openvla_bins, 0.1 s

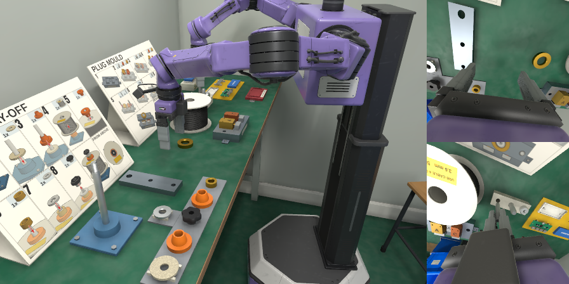R -53 -237 1339, 0 88 48, -22 -47 86, 11. L -119 -15 968, 1 88 48, 30 -46 84, 94. Base. Camera 553, -1 -88 -48

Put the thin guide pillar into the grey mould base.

128 128 128 128 128 128 1 128 128 128 128 128 128 255 128 128 128
